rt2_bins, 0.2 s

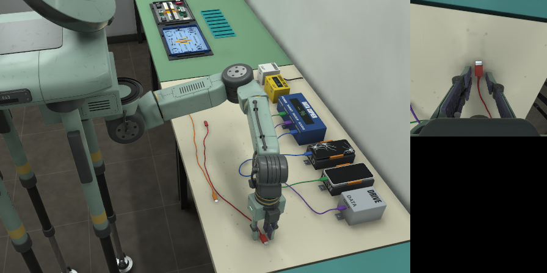R 547 -364 18, 0 0 -100, -99 -11 0, 30. Base. Camera 225 -994 972, 18 73 -66, 97 -24 0

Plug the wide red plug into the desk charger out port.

0 128 127 128 128 128 128 255 128 128 128
